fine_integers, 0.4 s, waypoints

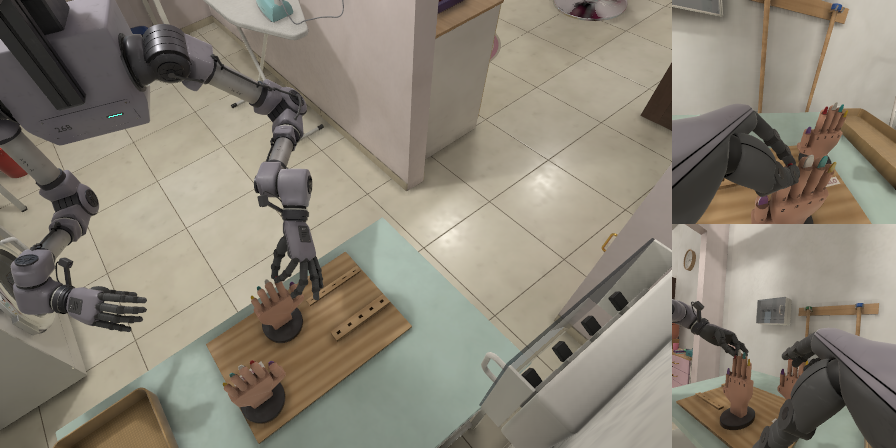R 435 -11 227, -2 79 -61, 67 46 58, 96, tips 15 -12 123, 26 105 124, 5 106 125, -16 106 122, -40 102 103. L 479 326 221, 27 -64 -71, -93 -36 -3, 23, tips 20 -40 124, 21 -52 124, 5 -104 125, -20 -144 97, -44 -122 85. Base. Camera 1010 422 1082, -59 7 -80, 26 96 -11
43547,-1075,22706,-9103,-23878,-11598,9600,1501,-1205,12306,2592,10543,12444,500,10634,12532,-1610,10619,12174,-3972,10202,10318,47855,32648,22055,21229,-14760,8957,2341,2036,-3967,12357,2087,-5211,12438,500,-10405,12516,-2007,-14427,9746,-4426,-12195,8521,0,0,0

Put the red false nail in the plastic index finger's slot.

43547,-1076,22707,-9104,-23877,-11597,9600,1499,-1201,12307,2591,10539,12445,500,10631,12533,-1610,10615,12175,-3972,10200,10320,47847,32650,22048,21226,-14755,8952,4127,2145,-2560,12350,2222,-6170,12403,500,-10407,12512,-1985,-14439,9735,-4458,-12238,8503,1,8,0
